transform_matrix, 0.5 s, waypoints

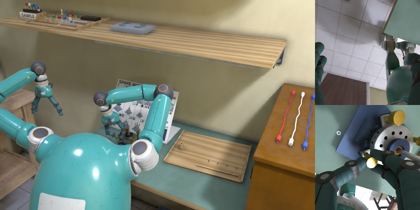R 357 -19 976, 15 -25 -96, 33 -90 29, 3, tips 0 -9 143, 12 12 147, -12 11 146. L 320 342 1095, 0 0 -100, 0 -100 0, 126, tips 0 75 145, 12 -74 147, -12 -74 147. Camera -834 -500 1815, 86 20 -46, 22 -98 0
right matrix: 0.933 0.326 0.150 0.357 0.355 -0.901 -0.249 -0.019 0.054 0.285 -0.957 0.976; gripper: 0.003; thumb: 0.000 -0.009 0.143; index: 0.012 0.012 0.147; middle: -0.012 0.011 0.146
left matrix: 1.000 0.000 0.000 0.320 0.000 -1.000 0.000 0.342 0.000 0.000 -1.000 1.095; gripper: 0.126; thumb: 0.000 0.075 0.145; index: 0.012 -0.074 0.147; middle: -0.012 -0.074 0.147

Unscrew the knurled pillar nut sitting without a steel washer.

right matrix: 0.117 0.979 0.165 0.356 0.960 -0.069 -0.270 -0.022 -0.253 0.190 -0.949 0.979; gripper: 0.000; thumb: 0.000 -0.001 0.140; index: 0.012 0.003 0.143; middle: -0.012 0.001 0.142
left matrix: 1.000 -0.004 0.000 0.320 -0.004 -1.000 0.000 0.342 0.000 0.000 -1.000 1.095
